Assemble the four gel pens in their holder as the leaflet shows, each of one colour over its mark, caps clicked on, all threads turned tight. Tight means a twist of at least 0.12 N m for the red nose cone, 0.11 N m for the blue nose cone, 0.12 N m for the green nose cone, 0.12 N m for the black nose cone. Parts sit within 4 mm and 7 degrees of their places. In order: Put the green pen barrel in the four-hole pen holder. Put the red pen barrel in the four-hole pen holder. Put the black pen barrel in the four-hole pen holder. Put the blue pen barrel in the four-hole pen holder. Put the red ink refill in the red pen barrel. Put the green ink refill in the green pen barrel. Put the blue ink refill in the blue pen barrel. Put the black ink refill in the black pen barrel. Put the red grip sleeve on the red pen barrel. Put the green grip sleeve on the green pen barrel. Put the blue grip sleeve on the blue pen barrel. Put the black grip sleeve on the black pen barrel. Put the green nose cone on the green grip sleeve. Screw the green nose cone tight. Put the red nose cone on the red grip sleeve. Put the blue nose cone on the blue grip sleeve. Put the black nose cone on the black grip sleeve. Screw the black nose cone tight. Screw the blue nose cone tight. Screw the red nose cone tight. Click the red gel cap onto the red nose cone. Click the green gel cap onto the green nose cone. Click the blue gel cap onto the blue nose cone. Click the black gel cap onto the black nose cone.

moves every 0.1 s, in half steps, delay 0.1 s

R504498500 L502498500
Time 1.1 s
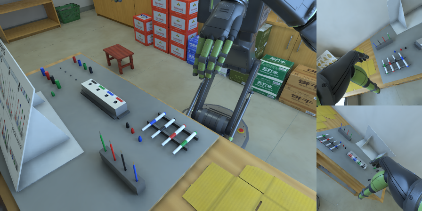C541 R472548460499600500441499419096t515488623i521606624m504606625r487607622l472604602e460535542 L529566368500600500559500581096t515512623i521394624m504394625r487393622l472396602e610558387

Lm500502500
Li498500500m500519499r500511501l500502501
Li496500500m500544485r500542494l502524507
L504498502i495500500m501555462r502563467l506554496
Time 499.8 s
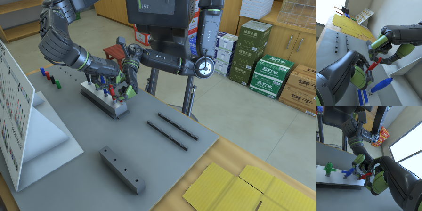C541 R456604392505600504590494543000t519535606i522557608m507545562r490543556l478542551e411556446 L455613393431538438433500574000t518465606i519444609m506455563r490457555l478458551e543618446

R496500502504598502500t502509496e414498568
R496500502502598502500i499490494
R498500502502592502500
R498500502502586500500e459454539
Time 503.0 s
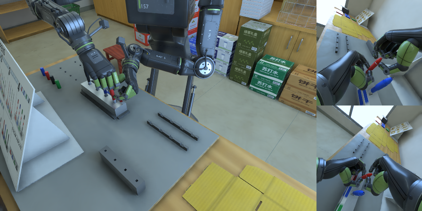C541 R455604393503600502576499435007t518531607i518563608m507544574r490540566l478540558e387552465 L455613393432538438433500574001t518465606i518444608m506455563r490457555l478458551e543617445

R506498502496406498500l501499501
R506500504496398498500
R504498502494394498500
R504498502494392498500t500505500i501495500
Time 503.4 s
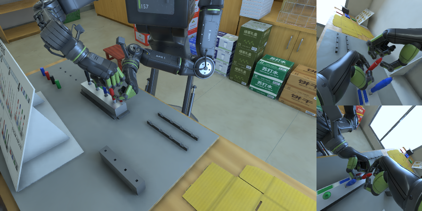C541 R455604393504600502600496500007t518531607i518563608m507543574r490540566l479539559e397560457 L455613393432538438433500574001t518465606i519444608m506455563r490457555l478458551e543617445

R504496504494390498500
R504496504496412498500i500495500
R502498502500456502500t500498500i500495500e550480474
Rt500499499i500498499
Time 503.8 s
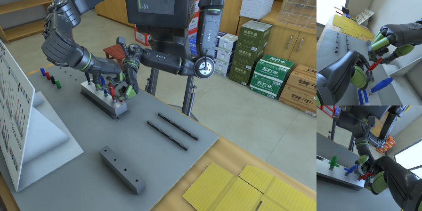C541 R456604393506600502580494560002t518534607i519559608m507543574r490540566l479539559e415559445 L455614393432538438433500574001t518465606i519444608m506455563r490457555l478458551e543617445

Rt500504497i501495497m500500498r500500498l500500498
R498498502500522502500t501509495i502493495m500500497r500500497
R498498500502560502500i502492495m500500497l501500497
R498498502502586502500t501509496i502491495m500500497r500500497 Lt501491495i503511492
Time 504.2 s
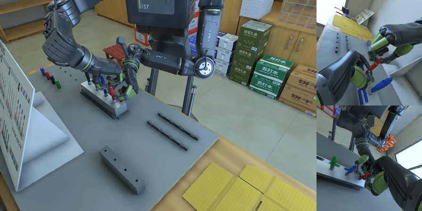C541 R456604393504600502584496555000t518535606i519557608m507544572r490540564l479539558e415558444 L455613393432538438433500574001t518465606i519444608m506455563r490457555l478458551e543618445

R498498502504596502500m500500497r500500497l501501497e415512558 Lt500495498i502508495m500500499
R498498502504598502500m500500497 Li501507495
R498498502504596502500i500491495m500500497r500500497l500500498 Li502508494
R500498502502594502500m500500497l500500498 Lt501493497i502509494
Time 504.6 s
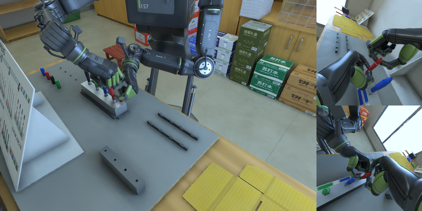C541 R455604393503600502599497488000t517535606i521556608m507544568r490540561l479540554e398560456 L455613393432538438433500574001t518465606i518444608m507455562r490457555l478458551e543617445

R500498502502592502500m500500497r500501497l500500498 Lt501492496i502511493
R500498502502588502500e468470530 Lt501490495i502512491
R502498502504584500500m500501497r500501498l500501499 Lt501489495
R502498502504582500500e494488506 Lt501493497i501510493
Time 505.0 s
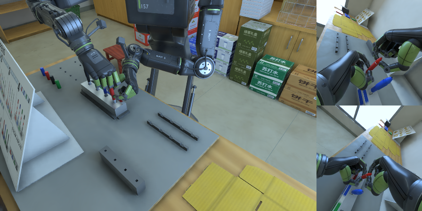C541 R454604393503600502571499430000t517535606i520556608m507544565r490541558l479540552e388557465 L455614393432538438433500574000t518465606i521444608m507455562r490457555l478458551e543617445

R502498502504584502500 Lt501492497
R502500502504586502500r500501499l500501499 Lt501490496i499511493
R504500502504588504500 Lt501489495i498512492
R502500502504594504500 Li500512492
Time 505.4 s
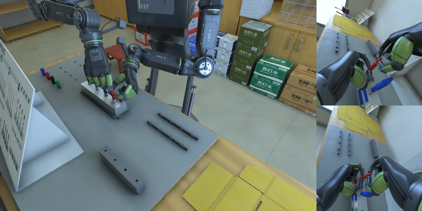C541 R454604393504600502517501401001t517535606i520556608m507545563r490542556l478541551e388555465 L455613393432538438433500574000t517465606i519444608m507455562r490457555l478458551e543618445

R502498502504596504500t503509496r499501499
R502498502504596504500
R504498502504570504500 L500500504
R502498502502532502500
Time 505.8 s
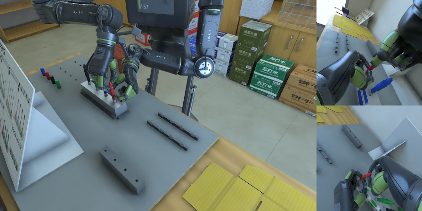C541 R455604393504600501452503412001t517535606i520556608m507545563r490543556l478542551e398556455 L455613392432538438432500574000t518465606i518444608m507455562r490457555l478458551e543617445

hold
hold
Rt503508497i501492495
Rt501504499i500496498
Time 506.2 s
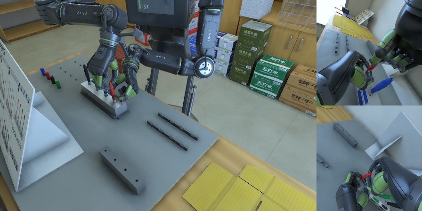C541 R454604394504600501445503416001t517535606i520556608m507545563r490543556l478542551e400557453 L455613392432538438432500574000t518465606i518444608m507455562r490457555l478458551e543617445

Rt500499500i500501500
Rt500497500i500503500
R502498502502500500500t500496500i500505500
hold
Rt500498500
Rt500501500i499502500m500499504r500500503l500499503
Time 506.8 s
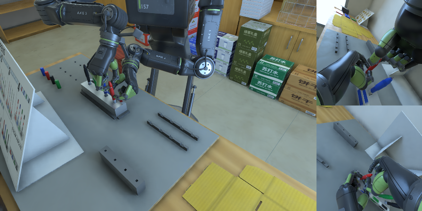C541 R455604393504600502445504416007t517531606i520561608m507545563r490543556l478542551e401557453 L455613393432538438433500574000t518465606i519444608m507455562r490457555l478458551e543617445

Rm500498507r500499503
R500498500500468500500t501501500i499501500m500498507r500498507l501498506
R500500500498424498500i499500500m500500506r500499504e449492542
R498500502496400498500r500500504l500500503
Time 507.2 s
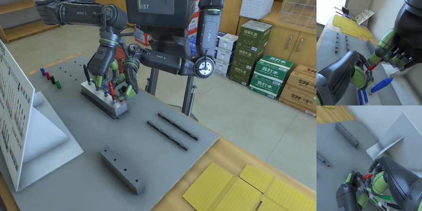C541 R455604393504600503453504412006t517531606i519562608m507543569r490541560l478540554e399557454 L455613393432538438433500574000t518465606i519444608m507455562r490457555l478458551e543617445

R498498502494394496500r500500502l500500502
R500498502494400496500r500500502e459484543
R502496500494410496500m499500501
R502494500494416496500r500500502l501500501
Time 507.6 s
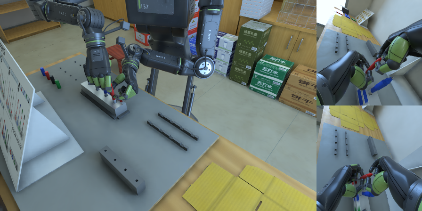C541 R454604393503600503525502403007t518531606i518562608m507543573r490541564l478539558e388554464 L455613393432538438433500574000t517465606i519444608m507455562r490457555l478458551e543618445

R502496500496418496500m500500501
R502498500496418496500r500499501
R504498500496416498500
R504498500494410498500e541550467
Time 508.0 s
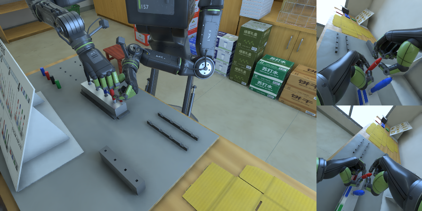C541 R455604393503600502576499435007t518531606i518562608m506543574r490541566l479539559e388556465 L455613393432538438433500574000t518465606i519444608m507455562r490457555l478458551e543618445

R506496502494402496500
R506500504496396496500
R504498502496392498500t500505500i501495500
R504498502494390500500
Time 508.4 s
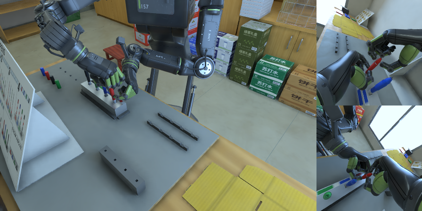C541 R455604393505600502600495499007t518531606i518562608m506543574r490540566l479539559e399563456 L455613393432538438433500574000t517465606i519444608m507455562r490457555l478458551e543617445

R504496502494396500500i501495500
R502496504498434500500t500498500i500499499
R500496504500476502500t500501498i500496497r500500499
Rt500506496i501493496m500500497r500500497l500500497
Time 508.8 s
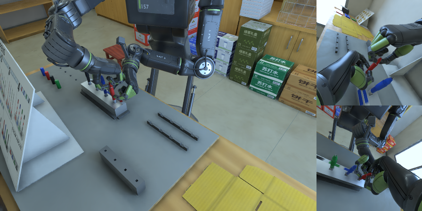C541 R456604393506600502578494562002t518534607i519558609m506543574r490540566l479539559e416560444 L455613393432538438433500574001t518465607i519444608m507455562r490457555l478458551e543617445

R498498502500506502500t501508495i502491495e496492502
R498498500500538502500t500507497m500500497r500500497l501500497
R498498500502576504500t501508497i501491496m500500497r500500497l501501498
R496498502504594504500m500500497l501501498
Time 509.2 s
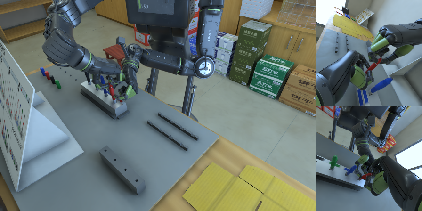C541 R456604393505600502580495560000t518535605i520557607m507543571r490540563l479539557e413559445 L455613393432538438433500574000t518465607i519444608m507455562r490457555l478458551e543617445

R496498502504596502500m500500497r500500497l500500498e419512560
R498500500504598502500m500500497l500500498
R498500500504598502500m500500497r500501497l500500498
R498500502502594502500
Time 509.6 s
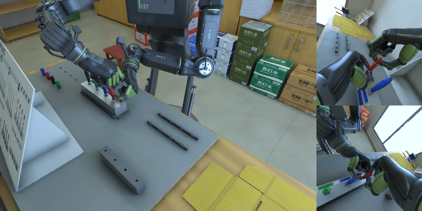C541 R455604393503600502599497489000t518535606i519557608m507543567r490540559l479540554e397562457 L455613393432538438433500574000t518465607i519444608m507455562r490457555l478458551e543617445

R498500502502590502500m500501498r500501498l500501498
R500500502502586502500
R500500502502584500500
R500500502502586500500m500501499r500502499l500501499
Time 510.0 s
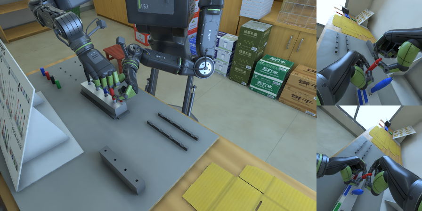C541 R455604393503600502571499429001t518535606i519557608m507544564r490541557l478541551e388559465 L455613393432538438433500574000t518465606i519444608m507455562r490457555l478458551e543617445

R500500502504590502500
R502500502504592502500
R502500502504594502500 Lt501489494i502512493
R502500502506596504500
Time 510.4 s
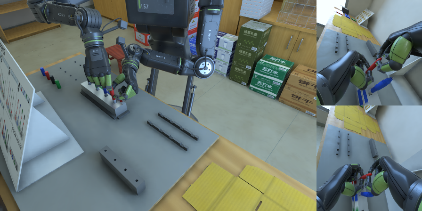C541 R454603393504600502522501402001t518535606i519556608m507545563r490543556l478542551e389558464 L455613393432538438433500574000t518465606i519444608m507455562r490457555l478458551e543617445

R502500502506598504500
R502500502504580504500t501505498i501495497
R502500502502542502500t500501500i500499500
Rt501498500i500502500
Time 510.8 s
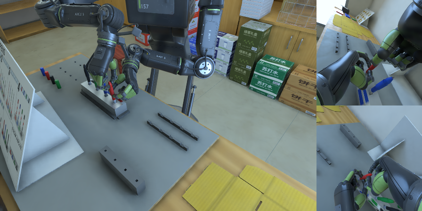C541 R454604394504600501450503414001t517534606i519556608m507545563r490543556l478542550e400560454 L455614393432538438433500574000t519465606i524445608m507455562r490457555l478458551e543617445

Rt501496501i500504500
Rt501496501i500504500 Lt501489493
Rt500498499
Rt500500499i500503500m500500501r500500501l500500501
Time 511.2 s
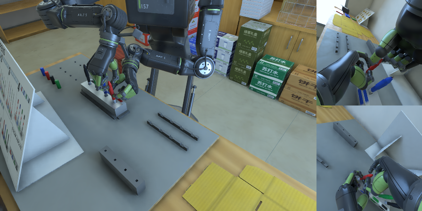C541 R454604394504600502445504416007t518531607i519560608m507545563r490543556l478542550e401560453 L455614393432538438433499574000t518465606i524445608m507455562r490457555l478458551e543617445

Rt499501499m500499505r500500503l500498504
R502498502500480500500t500501500m500500506r500499503l501497504
R502498500498438498500i499500500m500500506r500498506l501499503
R500498500496406498500i499500500m500500505r500499504l500500502e440490551
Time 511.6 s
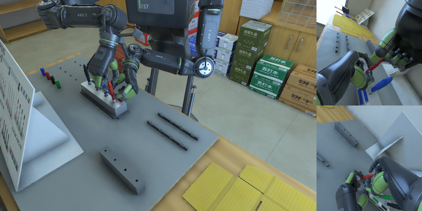C541 R454604394504600502447504415008t518531606i519562608m507544566r490542558l478541553e400560454 L455614393432538438433500574000t518465606i524446608m507455562r490457555l478458551e543617445

R500498502496394498500m500499504r500500504l500500502
R502496502496396496500m500500502r500500502e454488547 Lt502488493
R502496500494406496500m500500501r500500502l500500502
R502496498494414496500m500500501e485492517
